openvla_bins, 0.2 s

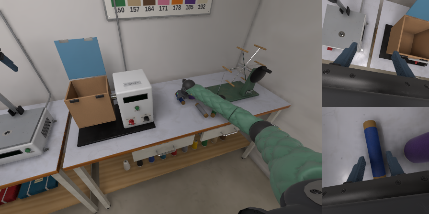R 163 -75 1161, -12 31 94, 94 -26 20, 48. L -593 -138 529, -17 34 92, 95 -21 25, 80. Camera 1597, 0 -76 -65

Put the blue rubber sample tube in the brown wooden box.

127 131 137 129 128 128 110 128 128 128 128 128 128 185
